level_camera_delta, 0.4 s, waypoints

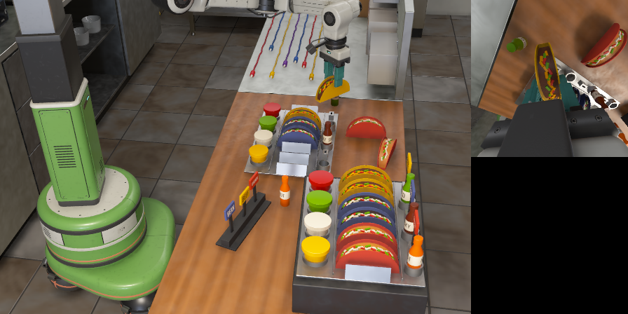R 282 951 1793, 1 100 0, 55 0 -83, 37. Base. Camera 1917, -2 57 82, 100 4 0

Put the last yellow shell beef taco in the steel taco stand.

R432493495500565501499 B500500500
